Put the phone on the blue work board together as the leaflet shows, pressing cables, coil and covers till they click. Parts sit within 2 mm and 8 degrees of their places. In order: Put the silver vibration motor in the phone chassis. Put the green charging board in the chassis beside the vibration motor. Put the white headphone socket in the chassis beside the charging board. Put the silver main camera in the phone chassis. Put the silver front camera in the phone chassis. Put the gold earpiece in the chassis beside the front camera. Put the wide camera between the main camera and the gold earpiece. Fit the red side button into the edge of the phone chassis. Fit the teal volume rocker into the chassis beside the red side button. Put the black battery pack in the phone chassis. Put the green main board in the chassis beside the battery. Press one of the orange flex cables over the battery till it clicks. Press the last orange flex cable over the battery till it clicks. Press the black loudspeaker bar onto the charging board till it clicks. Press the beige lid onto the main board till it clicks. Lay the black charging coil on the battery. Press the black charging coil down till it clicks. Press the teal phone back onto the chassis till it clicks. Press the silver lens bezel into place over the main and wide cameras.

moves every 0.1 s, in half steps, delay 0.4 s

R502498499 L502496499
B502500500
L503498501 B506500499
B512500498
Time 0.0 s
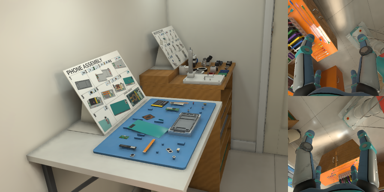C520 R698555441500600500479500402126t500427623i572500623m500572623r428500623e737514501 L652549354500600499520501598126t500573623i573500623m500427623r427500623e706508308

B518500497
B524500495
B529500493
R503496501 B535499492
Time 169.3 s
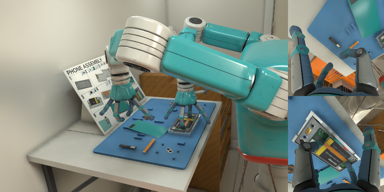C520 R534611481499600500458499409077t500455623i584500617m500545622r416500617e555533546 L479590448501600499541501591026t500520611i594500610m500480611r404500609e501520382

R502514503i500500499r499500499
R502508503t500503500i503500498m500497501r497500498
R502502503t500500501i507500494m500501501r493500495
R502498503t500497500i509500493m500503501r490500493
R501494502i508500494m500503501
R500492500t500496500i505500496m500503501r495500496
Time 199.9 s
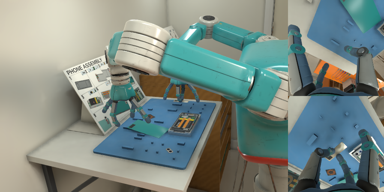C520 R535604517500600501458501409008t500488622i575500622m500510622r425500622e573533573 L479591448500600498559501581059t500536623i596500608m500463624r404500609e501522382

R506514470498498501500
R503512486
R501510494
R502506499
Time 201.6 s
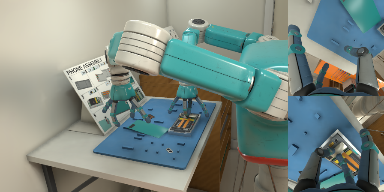C520 R537611496500600500458500409008t500488622i578500620m500510622r422500621e562536561 L479590448500600498559501581059t500536623i596500608m500463624r404500609e501522382

R503510501i502500499r497500499
R503514501i502500499r498500499
R503516501m500497499
R501518502
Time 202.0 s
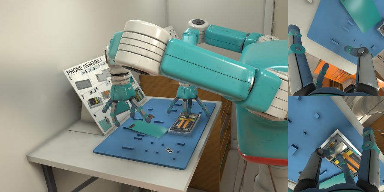C520 R537611496499600500458500409008t500488623i583500618m500509622r417500618e562536561 L479590448500600498559501581059t500536623i596500608m500463624r404500609e501522382

R501520502i501500499r499500499
hold
R499520503
hold
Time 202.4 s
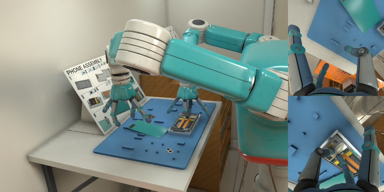C520 R538611496499600500458500409008t500488622i586500617m500510622r415500617e562536561 L479590448500600498559501581059t500536623i596500608m500463624r404500609e501522382

hold
R499514503m500497499r499500499
R499508503t500500501i504500497m500501500r495500497
R499502503t500498501i508500494m500504501r491500494
R498498501t500497501i509500493m500505501r491500493
R498494501t500496501r494500495
R500492500t500496501m500504501
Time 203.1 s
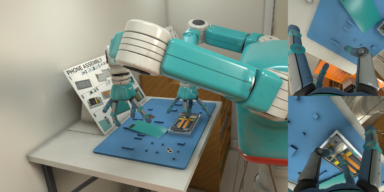C520 R538611496499600500458500409008t500488622i587500616m500510622r414500616e562536561 L479590448500600498559501581059t500536623i596500608m500463624r404500609e501522382

R502488499m500501500
R502486499
R502486499t500501500
R503486501t500501500
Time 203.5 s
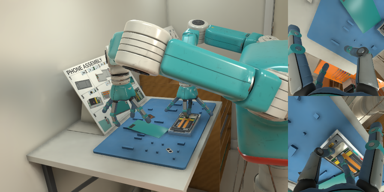C520 R537611496500600500458500409013t500487622i594500610m500514623r405500610e562536561 L479590448500600498559501581059t500536623i596500608m500463624r404500609e501522382

hold
hold
R502498499
hold
